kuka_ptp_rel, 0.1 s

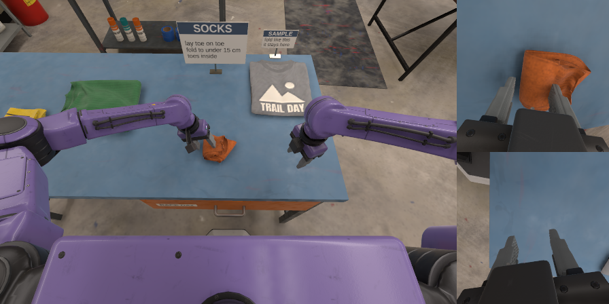R joints 95 64 69 128 -72 -90 -20, 389 -218 963, 0 0 -100, 94 35 0, 50. L joints 77 40 78 98 -75 -67 74, 478 86 882, -1 -29 -96, -2 -96 29, 53. Torso joints 841. Base. Head 0 63. Camera 113 0 1537, 45 0 -89, 0 -100 0

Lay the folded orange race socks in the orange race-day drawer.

R: PTP_REL {A1 -0.01, A2 0.03, A3 0.00, A4 -0.02, A5 0.00, A6 0.02, A7 -0.05}
L: PTP_REL {A1 -0.22, A2 -0.40, A3 -0.23, A4 -0.37, A5 -0.31, A6 0.42, A7 -0.03}
